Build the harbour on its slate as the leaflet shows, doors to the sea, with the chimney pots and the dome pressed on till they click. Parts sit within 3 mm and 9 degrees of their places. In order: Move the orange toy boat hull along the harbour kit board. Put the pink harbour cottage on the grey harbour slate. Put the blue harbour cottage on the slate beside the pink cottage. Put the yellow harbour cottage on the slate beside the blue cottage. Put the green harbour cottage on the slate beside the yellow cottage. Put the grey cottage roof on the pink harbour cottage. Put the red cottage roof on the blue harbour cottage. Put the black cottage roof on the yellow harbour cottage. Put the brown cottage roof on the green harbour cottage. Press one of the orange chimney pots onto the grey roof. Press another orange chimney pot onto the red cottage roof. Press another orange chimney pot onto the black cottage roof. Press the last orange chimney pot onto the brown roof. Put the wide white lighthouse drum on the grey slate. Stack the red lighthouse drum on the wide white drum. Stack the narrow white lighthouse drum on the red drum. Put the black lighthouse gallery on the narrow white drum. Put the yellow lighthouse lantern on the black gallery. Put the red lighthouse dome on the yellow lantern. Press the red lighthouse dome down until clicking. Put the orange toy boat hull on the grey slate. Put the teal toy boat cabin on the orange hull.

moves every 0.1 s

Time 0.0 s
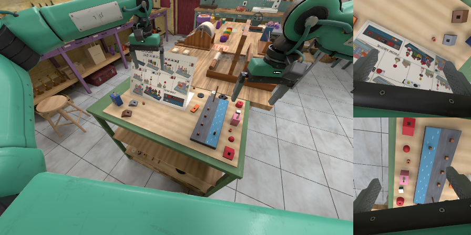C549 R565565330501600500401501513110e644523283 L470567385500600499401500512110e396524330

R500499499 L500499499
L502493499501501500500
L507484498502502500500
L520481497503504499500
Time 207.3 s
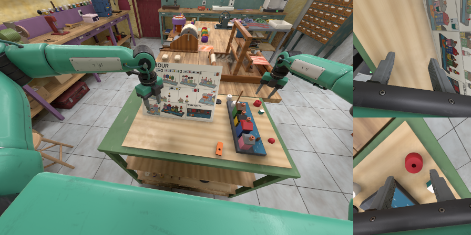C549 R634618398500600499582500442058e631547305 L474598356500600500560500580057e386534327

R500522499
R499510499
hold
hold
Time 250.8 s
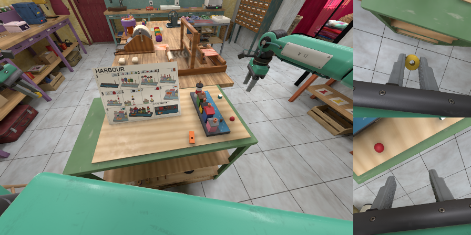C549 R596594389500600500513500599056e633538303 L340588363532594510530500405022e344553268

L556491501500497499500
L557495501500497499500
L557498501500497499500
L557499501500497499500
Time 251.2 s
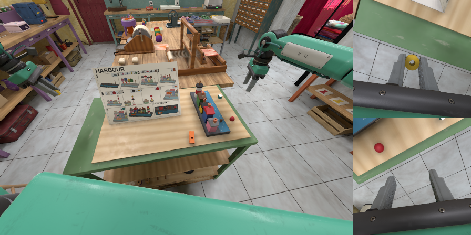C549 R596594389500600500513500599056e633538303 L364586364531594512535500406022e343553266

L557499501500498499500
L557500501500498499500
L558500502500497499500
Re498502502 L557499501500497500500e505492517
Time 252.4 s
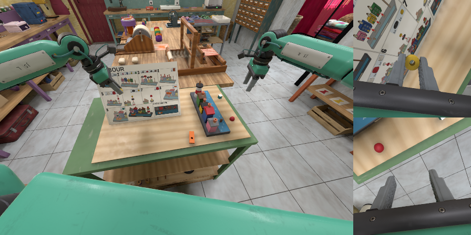C549 R596594389500600500513500599056e633538302 L438587368530594515546500411022e353544292

L555499500500497500500
L556499501500497500500
L556499501500497500500
L555499501500497499500e534486536
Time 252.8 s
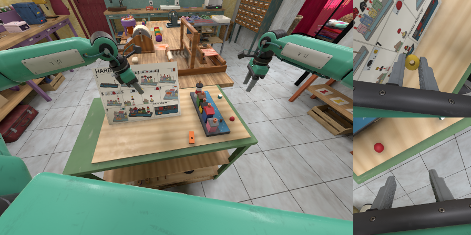C549 R596594389500600500513500599056e633538302 L462587369529594516550499413022e365539309

L556499501500497499500
L555498501501497500500
L556499501501498500500
L555499501500498499500e546491531
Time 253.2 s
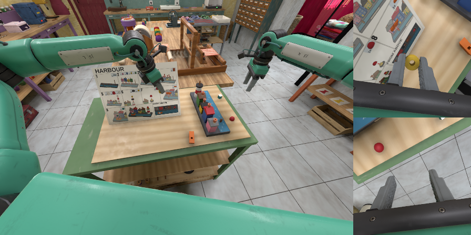C549 R596594389500600500513500599056e633538302 L486587370529594518553500415022e382534324

L555499501500497499500e548490528
L554498503501497500500e550493526
L554499507501497500500e553495524
L552499513500497499500e552496520
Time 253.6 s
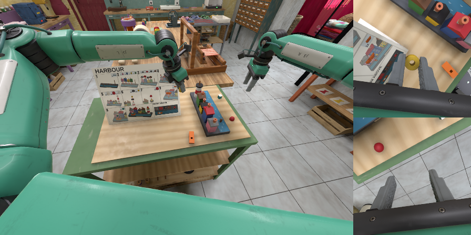C549 R596594389500600500513500599056e633538302 L510587373528594519557500418022e403530335

L550499520500497499500
L544499529501497500500
L537499537501498500500
L528498545501498499500
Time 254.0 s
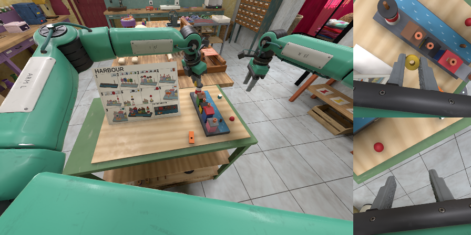C549 R596594389500600500513500599056e632538302 L529587387527594519560499420022e425530342

L520498550501497499500
L514500552501497499500
L512502549501497500500
L508508538
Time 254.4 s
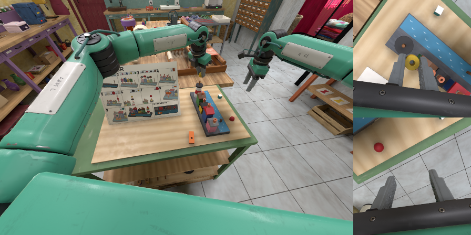C549 R596594389500600500513500599056e633538302 L536588408526594520564499423022e442535344

L504513525501498500500
L500514513
L497510505
L497505501
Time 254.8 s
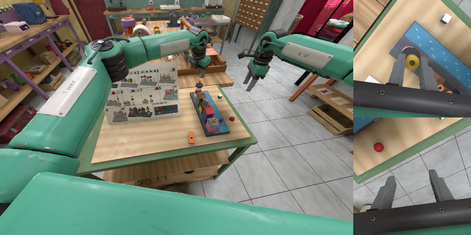C549 R596594389500600500513500599056e632538302 L537593414526594521565500424022e448540344

hold
hold
hold
L498499498
L498500498
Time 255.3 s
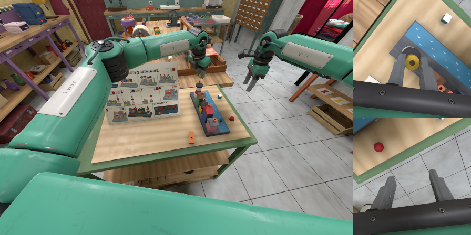C549 R596594389500600500513500599056e632538302 L537594414526594521565500424022e448540345

L498501499
L499503499
hold
hold
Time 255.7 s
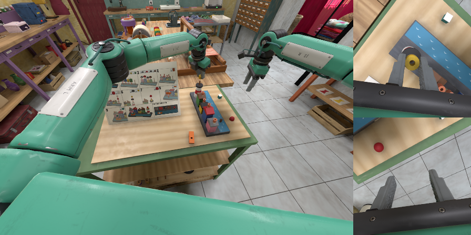C549 R596594389500600500513500599056e632538302 L537595414526594521565500424022e448541345

hold
hold
L498499499
L496499499
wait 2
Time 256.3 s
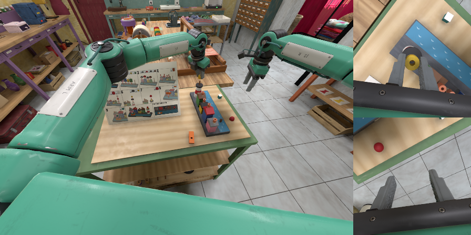C549 R596594389500600500513500599056e632538302 L536595414526594521565500424022e448541345

hold
L499505498501500499500
L500510497
L499510498
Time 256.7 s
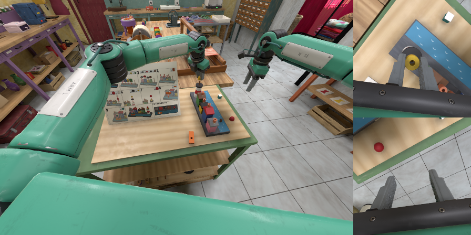C549 R596594389500600500513500599056e632538302 L536597413526594522565500424022e447542345

L499507499
L499505499
L499504498
hold
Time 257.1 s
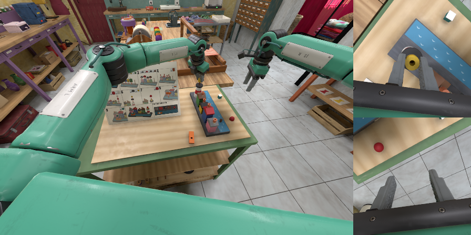C549 R596594389500600500513500599056e632538302 L537600413526594522565500424023e447543345

L499500499
hold
hold
L498505499
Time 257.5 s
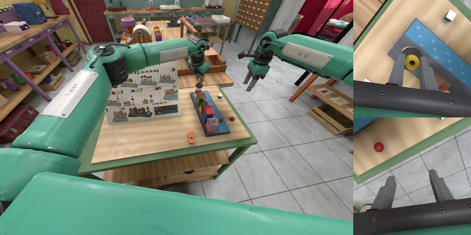C549 R596594389500600500513500599056e632538302 L537601413526594522565500424023e447543345

L498511499
L499511499
L499508499
L499505499
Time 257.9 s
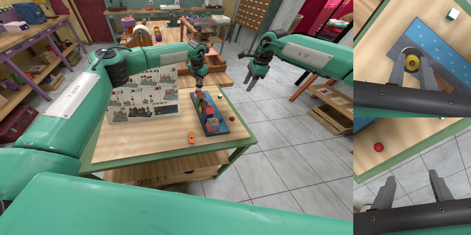C549 R596594389500600500513500599056e633538302 L537605413526594522565500424023e447546345

L498502499500500500511
L498500499
hold
hold
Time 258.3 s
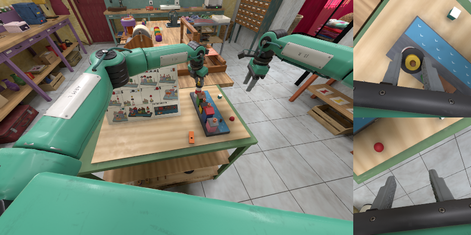C549 R596594389500600500513500599056e632538302 L536606413526594522565500424034e447546345

L499499498
hold
hold
hold
R495492491500501500500 L499486499
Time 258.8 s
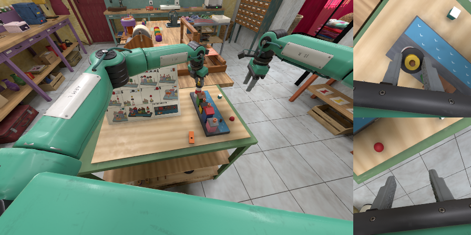C549 R596594389500600500513500599056e632538302 L537606413526594522565500424034e447546345

R490487482500502500500 L498473498
R483489467500503500500 L497459496499500502500
R477498457500504500493 L496450495498500503500
R479517460500505500500 L495446493497500503500
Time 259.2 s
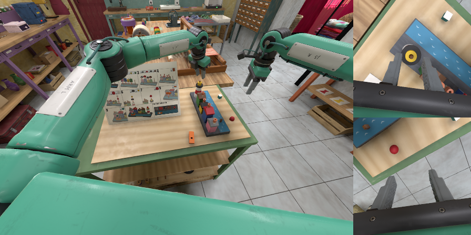C549 R590591377500600501517499598049e638536296 L536590413524595520565500424034e448538344

R483535468499505500495e509510492 L492447490497500503500
R488548479499505500500 L488448488497500504500
R492550488499505500500 L484450485497500504500
R496550493499505500500 L481453479497500503500e491472492
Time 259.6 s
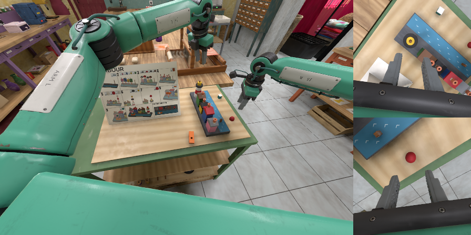C549 R584610367500600500525500597044e641543293 L531568408519597516565500424034e448526342

R497545496500504500500 L477457474497500503500
R498534497500503500500 L471462469497500504500
R499521498500502500500 L467469465497500504500
R499509499 L464478462497500503500
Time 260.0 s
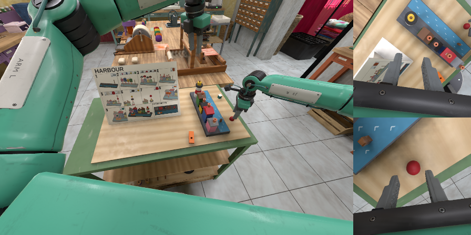C549 R584625366500600500530500596044e641549295 L520551396514598513565500424034e436515338

L463486459496500503500
L462493458496500504500
L461498458497500504500
L461500458497500504500
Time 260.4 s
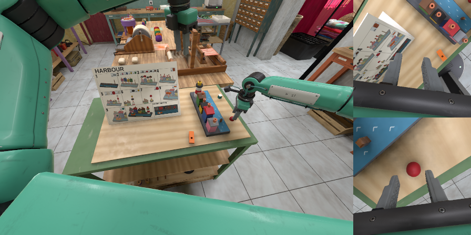C549 R584626366500600500530500595044e641550295 L505547378509599509565501424034e417511333

L461501458496500503500
L462500458496500503500e463499486
L462502458496500504500e465498484
L464506461497500504500
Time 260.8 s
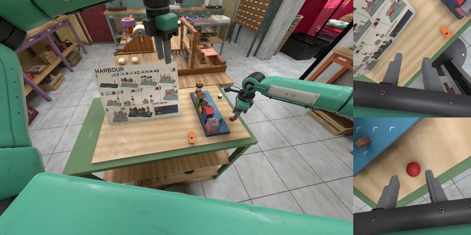C549 R584626366500600500530500596044e641550295 L489548360504600504564500424034e400510326

L469511466497499503500
L480514478497499502500
L490515489498500502500
L497510495
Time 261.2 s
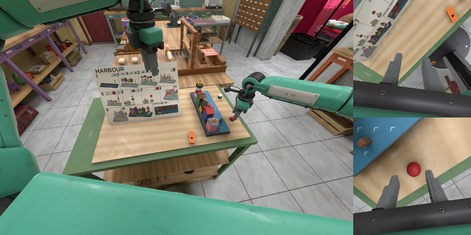C549 R584626366500600500530500596044e642550295 L480553350501600501565500424034e392513323

hold
hold
hold
hold
hold
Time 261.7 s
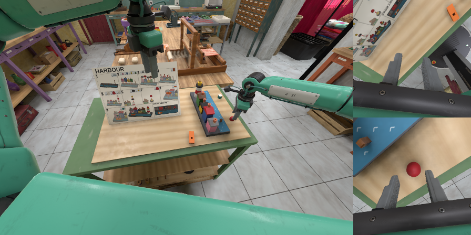C549 R584626366500600500530500596044e641550295 L480554350500600501565500424034e391514323

L501500500
R500499500 L501501500
hold
R500499499
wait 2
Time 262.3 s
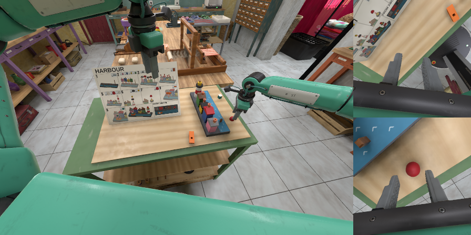C549 R585626366500600500530500596044e641550295 L480554350500600501565500424034e392514323

R500507500
R500515500
R500517500501500501500
R499515500
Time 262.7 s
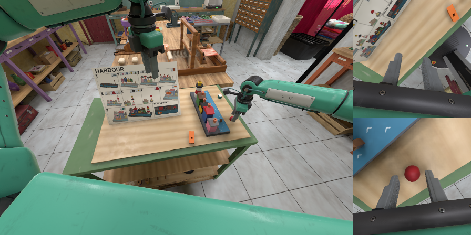C549 R585632367500600500530500596044e641552295 L480554350500600501565500424034e392514323

R500510499
R500506499500500500460
R500503499500500499460
R499501499500500499467
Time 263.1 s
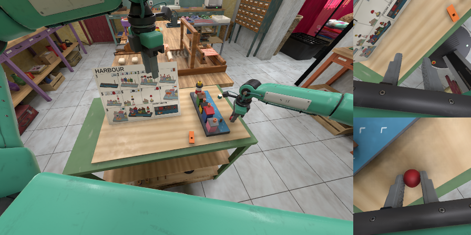C549 R585635367500600500530500596026e641554296 L480554350500600501565500424034e392514323

R499500499500500500500
hold
hold
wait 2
R500489499
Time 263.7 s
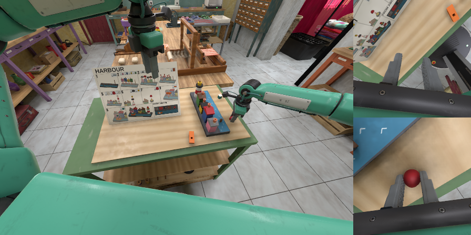C549 R585635367500600500530500596026e641554296 L480554350500600501565500424034e392514323

R499475499e500486499
R498461500
R496452501500501500500
R494448505
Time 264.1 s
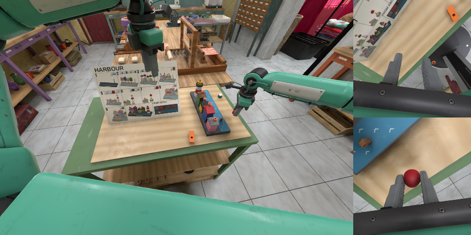C549 R584619367500600501530499595026e641546295 L480553350500600501565500424034e392513323

R492449508
R487451513
R482454517
R476459522500501500500e474480523
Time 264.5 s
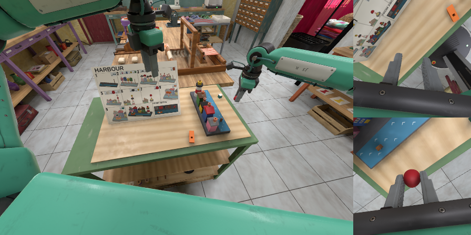C549 R579598373499600500531500595026e636538299 L480553350500600501565500424034e392513323

R472466527
R468476531
R465485534500501499500
R464491537
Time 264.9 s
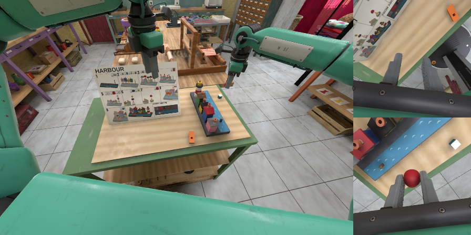C549 R565588386500600500532501595026e621533311 L480554350500600501565500424034e392514323

R464496537
R464499537
R464499537502501500500
R465502535
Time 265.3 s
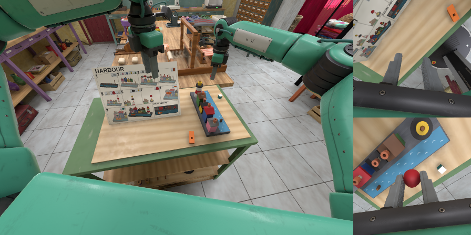C549 R549587403500600499533501594026e598534323 L480554350500600501565500424034e392514323

R469505532
R478510523
R486514514
R495513506
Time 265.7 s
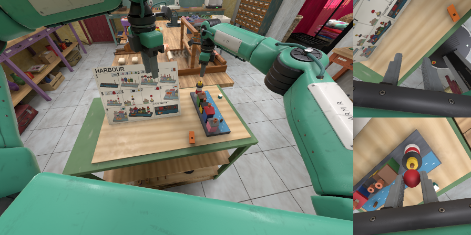C549 R538591413500600500533500594026e578539328 L480554350500600501565500424034e392514322

R500510501
R502508499
R501505498
hold
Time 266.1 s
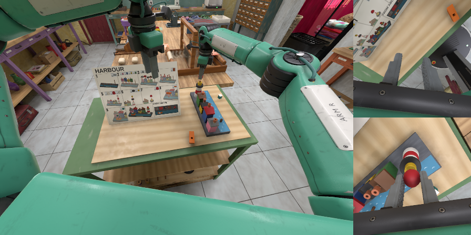C549 R538595414500600500533500594026e577541329 L480554350500600501565500424034e392514323

hold
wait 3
R502499498
hold
R502499497
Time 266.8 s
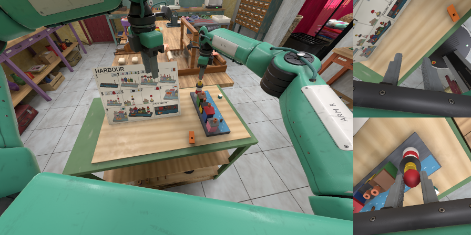C549 R538595414500600500533500594026e578541329 L480554350500600501565500424034e392514323

hold
R501499498
R500500498
R500505497
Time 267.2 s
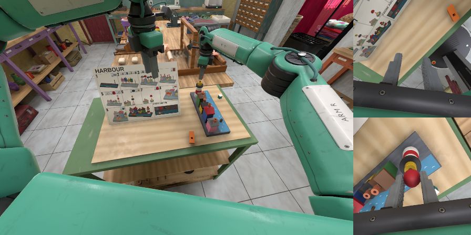C549 R538595414500600500533500594026e578541328 L480554350500600501565500424034e392514323

R500510496500500501500
R501511496
R501508497
R501506498
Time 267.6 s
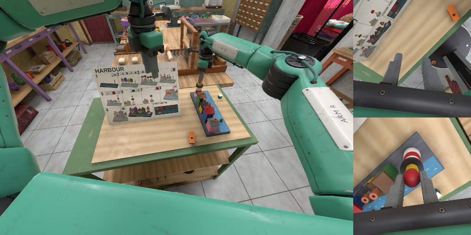C549 R538600413499600500533500594026e580543328 L480554350500600501565500424034e392514322

R501505498
hold
R501500498
hold
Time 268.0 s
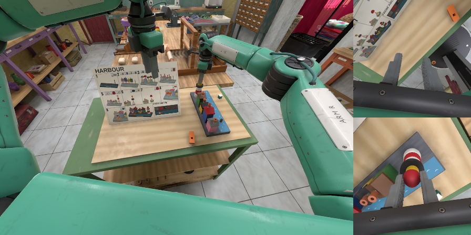C549 R538601413499600500533500594026e581544329 L480554350500600501565500424034e392514323

hold
R501500499
R501500499501500500510
R500500498
hold
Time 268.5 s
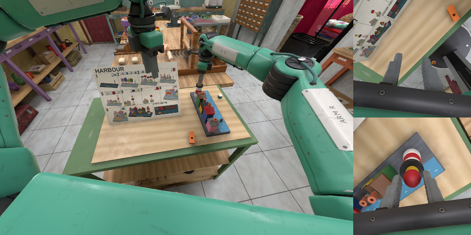C549 R538602413499600501533499594036e581544329 L480554350500600501565500424034e392514323

hold
R501498499
R501492499
R500486498
R500486498
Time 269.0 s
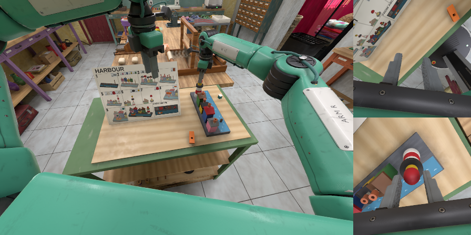C549 R538599413499600501533499594036e581543328 L480554350500600501565500424034e392514322

R500489498499500500500
hold
R500497498
hold
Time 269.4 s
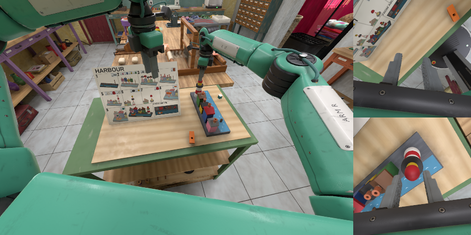C549 R538596413499600500533500594036e580542328 L480554350500600501565500424034e392514323

R501499498500500500464
hold
hold
hold
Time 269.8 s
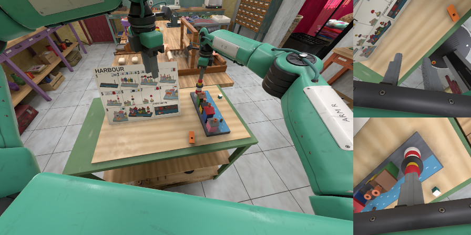C549 R538596413499600500533500594000e579542328 L480554350500600501565500424034e392514323

R501501498
R501504498
R501506498
R501510499 L501499499
R501513499
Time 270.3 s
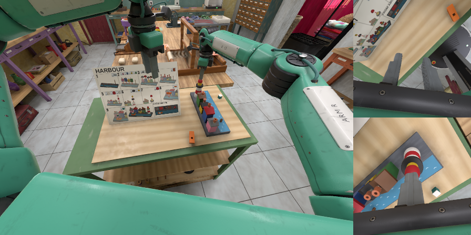C549 R538597414499600501533500594000e580542329 L480554350500600501565500424034e392514323

R501515499
R501513499
R501508499
R501503499
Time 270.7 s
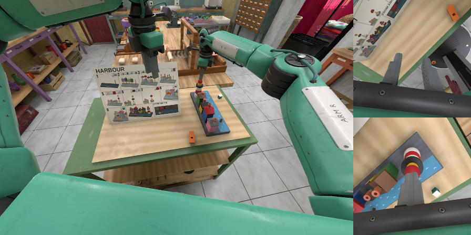C549 R538597414499600501533500594000e579542329 L480554350500600501565500424034e392514324

R501500498
R501498498500500500536
hold
hold
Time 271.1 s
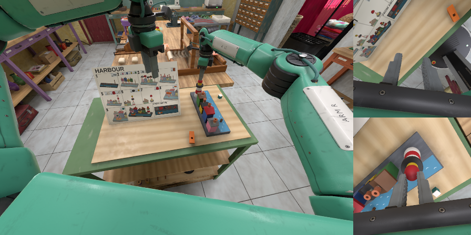C549 R538596413499600500533500594028e580542328 L480554350500600501565500424034e392514322

hold
hold
hold
R501503499
R501509498
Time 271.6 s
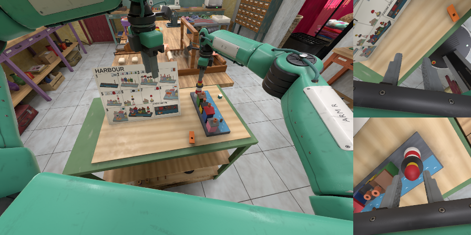C549 R538597413499600500533500594036e580542328 L480554350500600501565500424034e392514323

R501512498
R501511498501501500500
R501507498501501500464
hold
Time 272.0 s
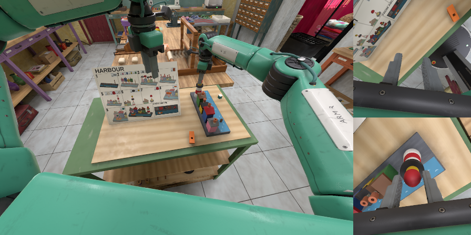C549 R538602413499600501534499594027e581544328 L480554350500600501565500424034e392514322

R501500498
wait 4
R501498498
R501496498
hold
hold
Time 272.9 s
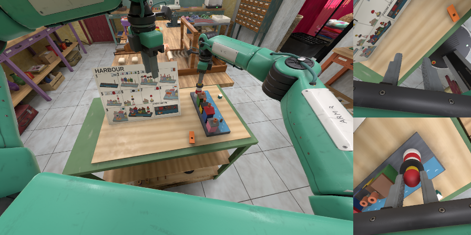C549 R538602413499600501534500594026e581544328 L480554350500600501565500424034e392514322

hold
R501496498500499500512
hold
hold
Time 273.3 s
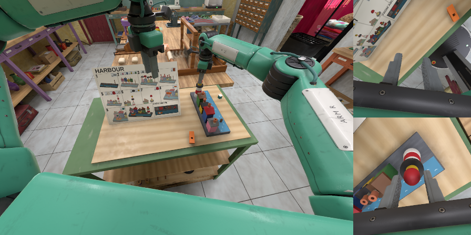C549 R538601413499600501533500594038e581544329 L480554350500600501565500424034e392513323

hold
hold
hold
hold
hold
